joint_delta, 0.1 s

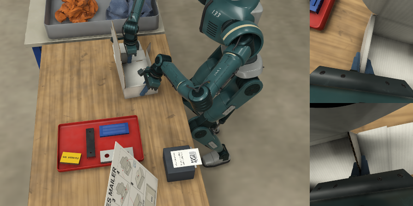R joints 97 23 -118 89 91 -62 63, 502 -96 816, 10 1 -99, 6 -100 0, 2. L joints 72 43 -93 117 -138 78 -95, 472 147 826, 49 3 -87, 6 -100 1, 9. Torso joints 351. Base. Camera 625 1286 2112, -12 -63 -77, -98 18 0

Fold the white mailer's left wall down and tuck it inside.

R493453502470517500498498 L495550497524489490502498 B500500500
